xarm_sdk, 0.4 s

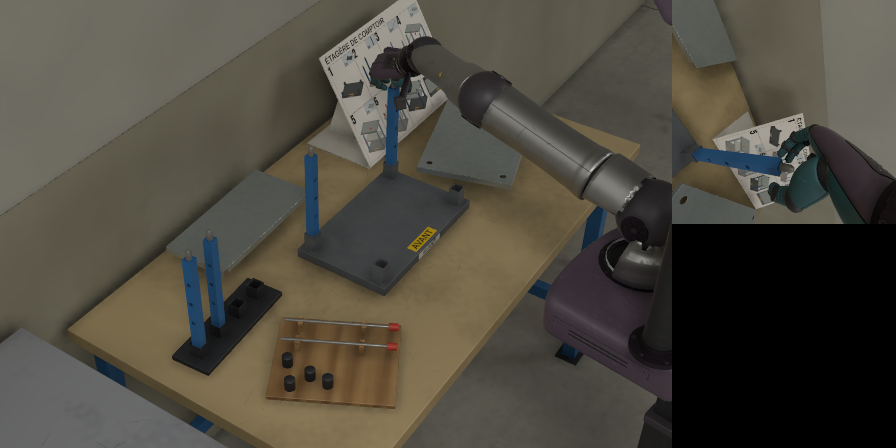R 831 -267 280, 18 -59 -78, 96 28 0, 37, tips 16 21 124, 23 73 125, 6 73 125, -9 40 66, -21 39 60. Base. Camera -482 1318 1564, 53 -56 -63, -73 -69 0
arm.set_servo_cartesian([830.6, -267.4, 280.1, 179.7, 38.3, 106.1])
arm.set_gripper_position(327)
arm.move_thumb(15.5, 20.9, 124.2)
arm.move_index(23.3, 72.8, 125.0)
arm.move_middle(5.7, 72.8, 124.9)
arm.move_ring(-9.5, 40.2, 66.5)
arm.move_little(-21.3, 39.4, 60.0)
base.move(0.0, 0.0, 0.0)

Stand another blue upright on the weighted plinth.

arm.set_servo_cartesian([816.8, -212.6, 329.4, 179.7, 38.4, 112.2])
arm.move_thumb(15.5, 20.9, 124.3)
arm.move_index(23.3, 72.9, 125.1)
arm.move_middle(5.4, 73.5, 124.9)
arm.move_ring(-9.5, 40.2, 66.6)
arm.move_little(-21.1, 39.4, 60.1)
base.move(0.1, 0.0, 0.0)
